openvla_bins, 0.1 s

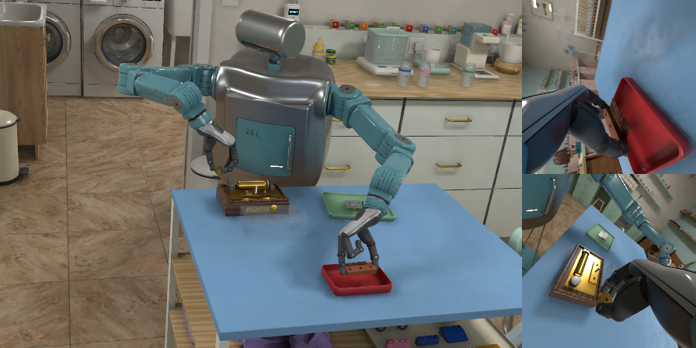R -116 -20 1918, -10 92 39, 99 12 -3, 19, tips 15 28 125, 24 61 125, 6 63 125. L 237 222 1649, 14 98 -16, 92 -7 38, 50, tips 15 -4 125, 16 -93 127, 7 -45 63. Base. Camera 1680, 9 -92 -39

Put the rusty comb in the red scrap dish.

128 128 128 128 128 128 11 128 128 128 128 128 128 128 128 128 128 128 129 129 126 128 94 128 128 128 128 128 128 128 128 128 128 128 128
